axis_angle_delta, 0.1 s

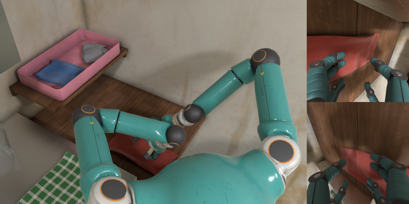R 478 -10 878, 41 50 -76, -57 -51 -64, 58, tips 0 -38 145, 12 37 147, -12 37 147. L 425 60 877, 53 37 -77, 57 52 64, 58, tips 0 38 145, 12 -37 146, -12 -37 146. Base. Camera -324 260 1848, 69 -23 -68, -30 -95 2

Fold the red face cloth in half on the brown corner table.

right position: -0.4 -0.2 0.3; rotation: 0.33 -0.94 -0.08 0.4; gripper: 5.8; thumb: 0.0 0.0 0.0; index: 0.0 0.1 0.0; middle: 0.0 0.1 0.0
left position: -0.4 -0.2 0.2; rotation: 0.38 -0.92 -0.12 0.4; gripper: 5.8; thumb: 0.0 0.0 0.0; index: 0.0 0.0 0.0; middle: 0.0 0.0 0.0
base: -4.1 -2.1 -0.1
